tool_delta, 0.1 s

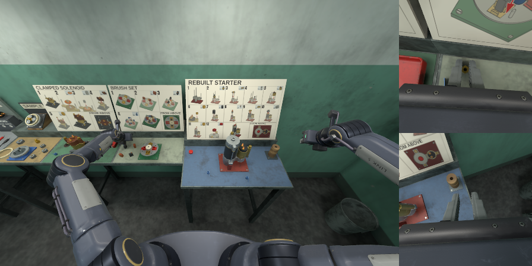R 476 488 429, 15 82 56, 97 -1 -26, 21. L -477 730 676, -2 78 63, 100 0 3, 12. Base. Head 0 45. Camera 749, 0 71 71, 100 0 0

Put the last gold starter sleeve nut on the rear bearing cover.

R500500500 L513501483500500500488 B500500500
